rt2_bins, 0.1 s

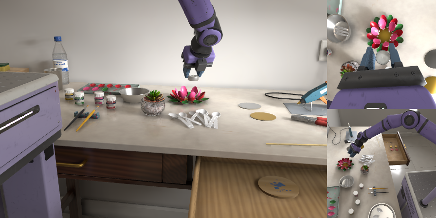R 619 693 238, -26 59 -77, 92 40 0, 37. Camera 688 -347 435, -15 94 -31, 99 16 0

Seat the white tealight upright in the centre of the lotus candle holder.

0 123 140 123 128 129 129 161
